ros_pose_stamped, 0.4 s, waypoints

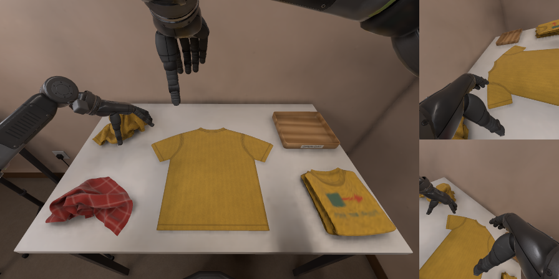R 433 60 1174, 0 0 -100, 100 0 0, 96, tips 15 -12 123, 21 106 124, 4 106 125, -13 107 122, -28 104 102. L 548 252 927, -12 -23 -97, -68 72 -9, 96, tips 15 12 123, 21 -106 124, 4 -106 125, -13 -107 122, -28 -104 102. Base. Head 0 42. Camera 112 2 1346, 69 0 -72, 0 -100 0
right_pose: {position: {x: 0.4335, y: 0.0601, z: 1.1744}, orientation: {x: -0.707, y: -0.707, z: 0.001, w: 0.001}}
right_gripper: {position: 0.0960}
right_thumb: {thumb_x: 0.0149, thumb_y: -0.0121, thumb_z: 0.1231}
right_index: {index_x: 0.0211, index_y: 0.1057, index_z: 0.1242}
right_middle: {middle_x: 0.0039, middle_y: 0.1063, middle_z: 0.1253}
right_ring: {ring_x: -0.0125, ring_y: 0.1067, ring_z: 0.1216}
right_little: {little_x: -0.0282, little_y: 0.1044, little_z: 0.1022}
left_pose: {position: {x: 0.5481, y: 0.2518, z: 0.9274}, orientation: {x: 0.361, y: -0.923, z: 0.088, w: 0.098}}
left_gripper: {position: 0.0960}
left_thumb: {thumb_x: 0.0151, thumb_y: 0.0120, thumb_z: 0.1231}
left_index: {index_x: 0.0211, index_y: -0.1057, index_z: 0.1242}
left_middle: {middle_x: 0.0040, middle_y: -0.1062, middle_z: 0.1253}
left_ring: {ring_x: -0.0126, ring_y: -0.1069, ring_z: 0.1215}
left_little: {little_x: -0.0282, little_y: -0.1044, little_z: 0.1022}
base: {forward: 0.0000, left: 0.0000, turn_left: 0.000}
head: {pan: 0.000, tilt: 0.732}

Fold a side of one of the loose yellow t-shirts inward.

right_pose: {position: {x: 0.4314, y: 0.0626, z: 1.1721}, orientation: {x: -0.707, y: -0.707, z: -0.002, w: 0.010}}
right_thumb: {thumb_x: 0.0149, thumb_y: -0.0120, thumb_z: 0.1231}
left_pose: {position: {x: 0.5997, y: 0.2198, z: 0.9123}, orientation: {x: 0.276, y: -0.961, z: 0.000, w: 0.003}}
base: {forward: 0.0001, left: 0.0000, turn_left: 0.000}
head: {pan: -0.003, tilt: 0.731}
